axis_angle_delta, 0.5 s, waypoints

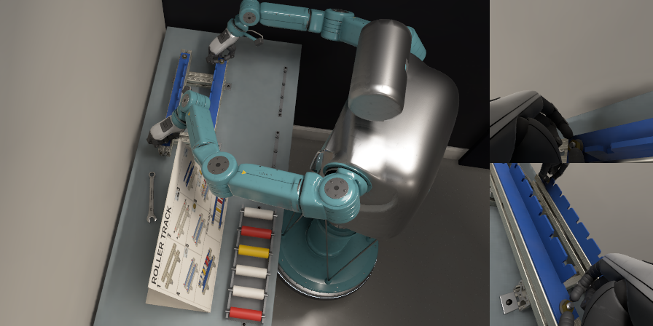R 597 -214 858, 0 -1 -100, 67 74 -1, 8, tips 17 31 107, 18 63 108, 6 43 74. L 614 147 860, 0 0 -100, -67 -74 0, 7, tips 17 -31 106, 18 -63 108, 6 -43 74. Base. Camera 110 751 2365, 15 -39 -91, -90 -43 4

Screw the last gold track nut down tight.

right position: -0.3 -0.1 0.0; rotation: 0.01 -0.01 -1.00 34.2; thumb: 0.0 -0.1 0.0; index: 0.0 0.0 0.0; middle: 0.0 0.0 0.0
left position: 0.1 0.0 0.0; rotation: 0.03 0.02 -1.00 21.2; gripper: 0.0; thumb: 0.1 -1.5 -0.7; index: 0.2 1.5 -0.7; middle: 0.0 0.0 -0.3
base: 0.0 0.0 0.0
